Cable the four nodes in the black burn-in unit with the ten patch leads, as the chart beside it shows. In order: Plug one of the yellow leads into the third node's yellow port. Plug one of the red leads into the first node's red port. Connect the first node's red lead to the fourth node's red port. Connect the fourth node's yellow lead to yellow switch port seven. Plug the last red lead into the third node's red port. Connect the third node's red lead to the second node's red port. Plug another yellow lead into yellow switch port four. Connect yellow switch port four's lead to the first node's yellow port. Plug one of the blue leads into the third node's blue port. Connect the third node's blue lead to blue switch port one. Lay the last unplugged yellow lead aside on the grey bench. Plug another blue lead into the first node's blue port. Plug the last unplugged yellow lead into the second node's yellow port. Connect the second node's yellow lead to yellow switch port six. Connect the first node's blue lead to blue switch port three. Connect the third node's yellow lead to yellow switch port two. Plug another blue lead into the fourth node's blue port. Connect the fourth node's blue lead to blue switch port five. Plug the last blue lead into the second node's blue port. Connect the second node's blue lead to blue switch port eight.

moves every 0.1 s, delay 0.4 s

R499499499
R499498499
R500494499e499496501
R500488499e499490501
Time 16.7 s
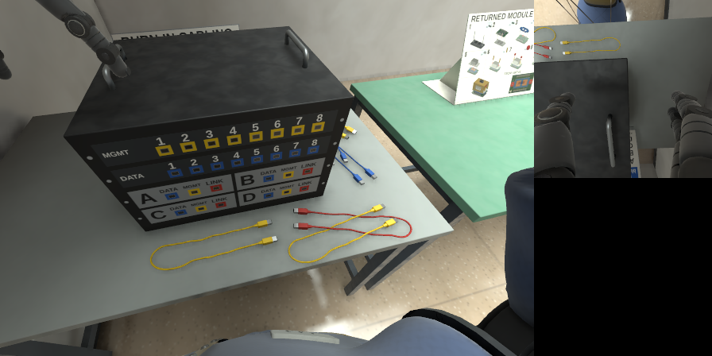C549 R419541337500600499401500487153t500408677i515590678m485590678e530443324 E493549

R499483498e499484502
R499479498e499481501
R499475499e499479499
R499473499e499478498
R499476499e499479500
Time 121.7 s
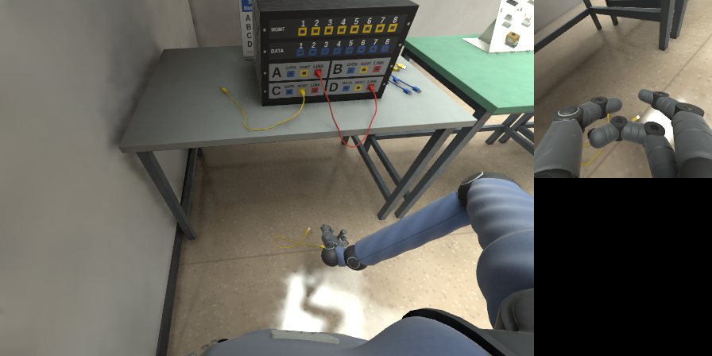C550 R581763380530565570573532439000t500487668i515534678m485475619e638619333 E493549

R499521499e501524498
R500521499e501524498
R500519500e501522498
R500518500e501522498
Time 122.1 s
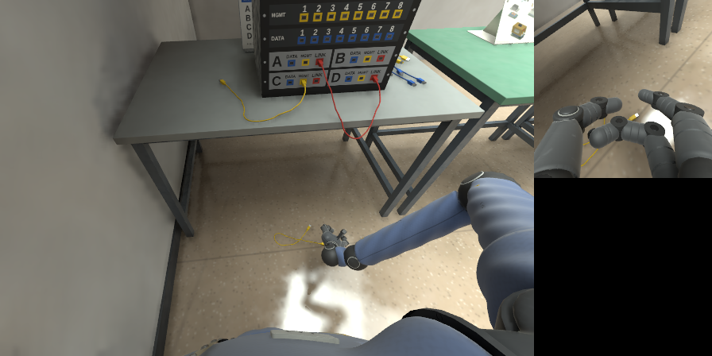C550 R581763380530565570573532439000t500487668i515534678m485475619e639618334 E493549

R500520499e501523498
R500520499e501523498
R499520500e501523498
R499517500e502522498
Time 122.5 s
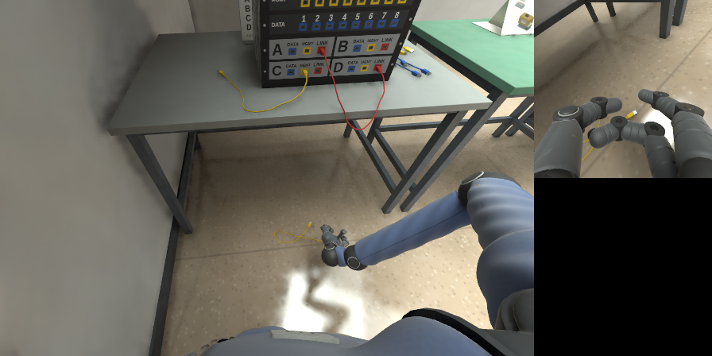C550 R581763380530565570573532439000t500487668i515534678m485475619e638618334 E493549

R500515500e503520498
R500511500e503516499
R500508500e502512499
R500505500e501508498
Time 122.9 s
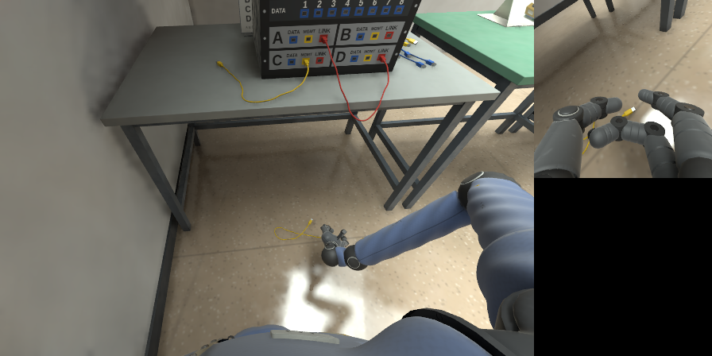C550 R581763380530565570573532439000t500487668i515534678m485475619e639618334 E493549

hold
R500500499
hold
hold
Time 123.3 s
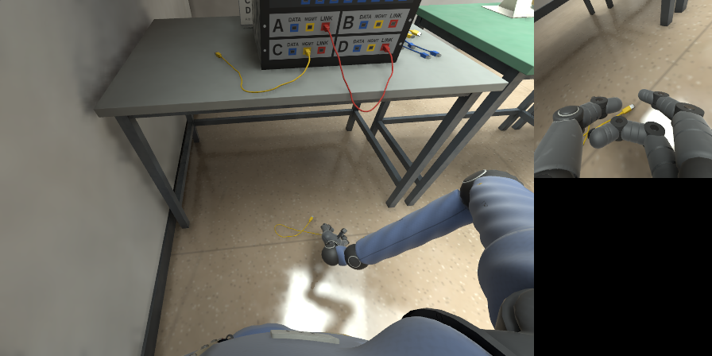C550 R581761380530565570573532439000t500487668i515534678m485475619e639617334 E493549

R497503507500501500500
R494507516500502500500
R490511525500504500500
R486514532500505500500
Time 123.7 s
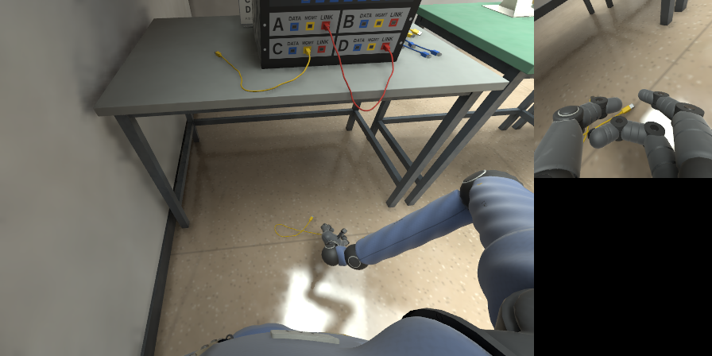C550 R581761380530565570573532439000t500487668i515534678m485475619e639617334 E493549

R484516538500506500500
R483518541500506500500
R484518541500506501500
R483518540500506501500
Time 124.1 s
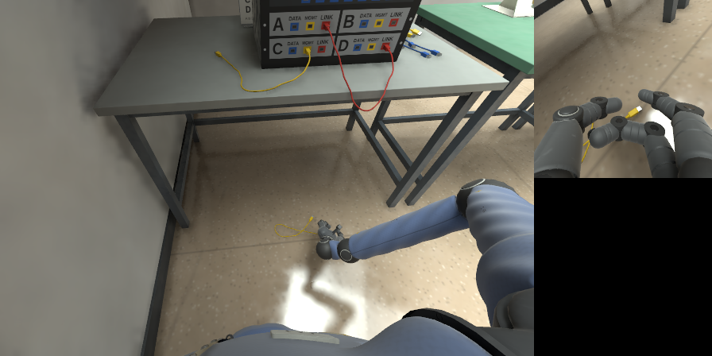C550 R578765388533565569570532436000t500487668i515534678m485475619e638622331 E493549

R483517539500506500500
R484516537500506500500
R487512529501504501500
R491508519501502501500
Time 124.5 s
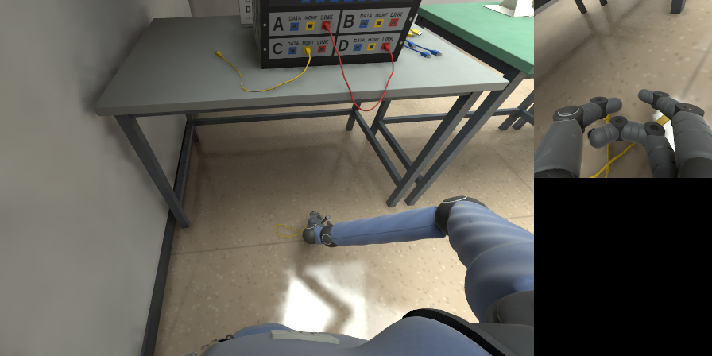C550 R571774406539565565564532430000t500487668i515534678m485475619e630636327 E493549

R495502511500501500500
hold
hold
hold
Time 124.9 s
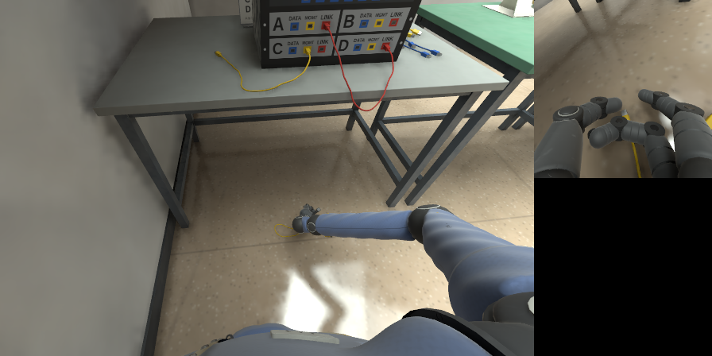C550 R565781420544565562558532425000t500487668i515534678m485475619e616646327 E493549

hold
hold
R500499501
R500498502
hold
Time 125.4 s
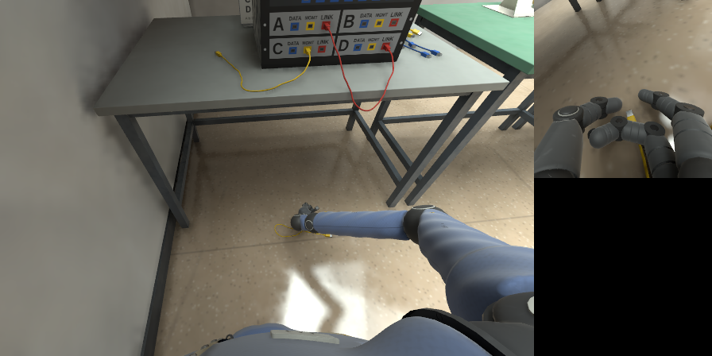C550 R565781421544565562558532425000t500487668i515534678m485475619e613648328 E493549

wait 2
R494500492e497506496
R487502485501501500500e495507495
R484503481e494508496
R486502483e495506497
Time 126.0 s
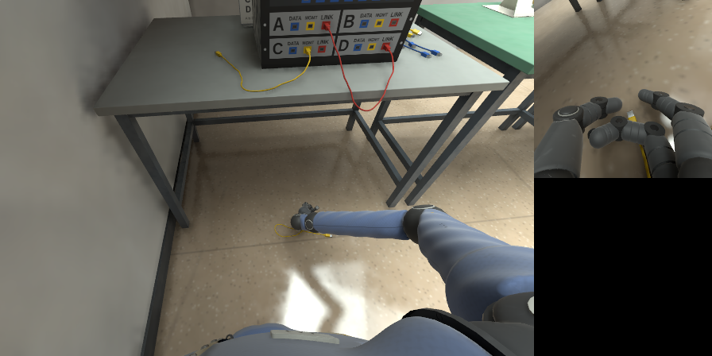C550 R565781422544565562558532425000t500487668i515534678m485475619e613647328 E493549

R491501488
hold
hold
hold
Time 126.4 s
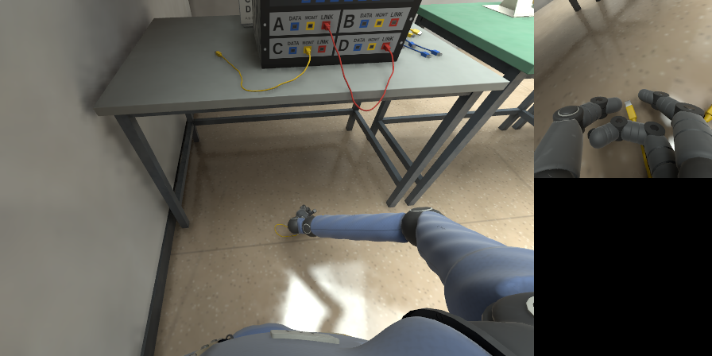C550 R560782417545565562557533425000t500487668i515534678m485475619e612649327 E493549

R500503499
R500508498
R500511498
R500511499
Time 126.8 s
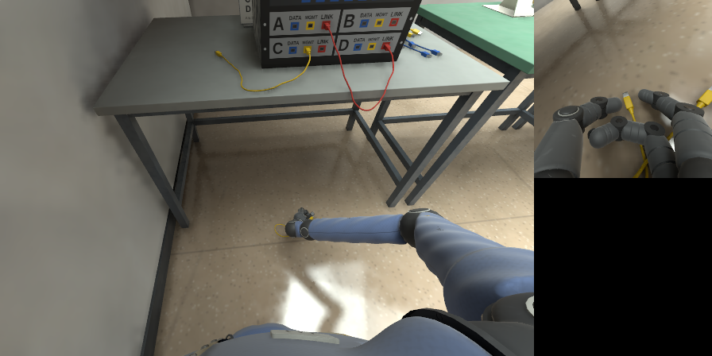C550 R558782414545564562557533425000t500487668i515534678m485475619e611650326 E493549

R499509499500501501500
R499507500
R500503500500500500500
Ri500501501
